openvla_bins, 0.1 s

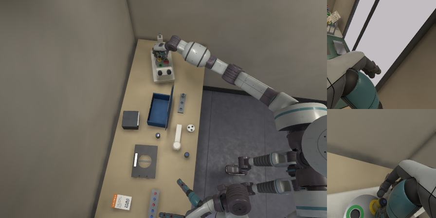R -31 -408 1696, 1 38 93, -81 -54 23, 14, tips 16 34 153, 30 81 155, 9 55 88. L 35 361 868, -76 -22 61, 49 -82 31, 119, tips 21 14 152, 30 -130 154, 6 -130 154. Base. Camera 1518, -2 -38 -92

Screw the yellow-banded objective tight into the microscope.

128 128 128 128 128 128 3 127 130 128 129 126 128 128 128 128 128 128 128 128 128 128 255 128 128 128 128 128 128 128 128 128 128 128 128
